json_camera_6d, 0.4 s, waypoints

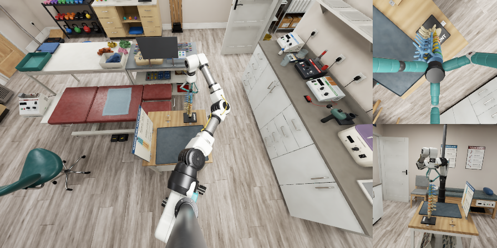R 38 -268 1069, 2 47 89, 95 -28 13, 24, tips 0 -17 166, 16 10 167, -16 10 167. Base. Head -69 61. Camera 2030, 0 -47 -88
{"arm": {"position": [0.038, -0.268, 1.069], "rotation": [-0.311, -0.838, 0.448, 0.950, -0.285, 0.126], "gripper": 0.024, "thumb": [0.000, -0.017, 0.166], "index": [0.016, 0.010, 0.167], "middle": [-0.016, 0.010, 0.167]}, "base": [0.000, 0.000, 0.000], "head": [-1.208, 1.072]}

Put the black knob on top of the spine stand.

{"arm": {"position": [0.039, -0.265, 1.073], "rotation": [-0.310, -0.838, 0.450, 0.950, -0.286, 0.122], "gripper": 0.009, "thumb": [0.000, -0.010, 0.163], "index": [0.004, 0.003, 0.160], "middle": [-0.006, 0.003, 0.161]}, "base": [0.000, 0.000, 0.000], "head": [-1.209, 1.072]}
